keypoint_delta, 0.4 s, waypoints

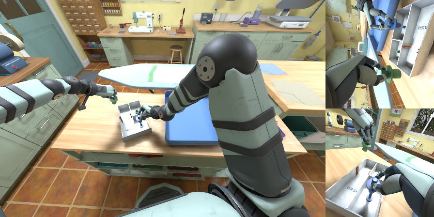R -122 481 355, -57 81 -9, -29 -10 95, 1, tips 14 31 104, 19 53 108, 5 36 63, -8 33 56. L -281 419 447, -10 85 52, -98 1 -21, 1, tips 16 -31 104, 19 -53 108, 5 -37 63, -8 -34 56. Base. Head -14 49. Camera 1406, 0 76 65, 100 0 0

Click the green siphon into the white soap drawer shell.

R500509500498500504501501495t503514495i499486495m500500500r500500500 L499500500504500500496500498t502488495i498512497m500500500r500501501 B500500500 E501500
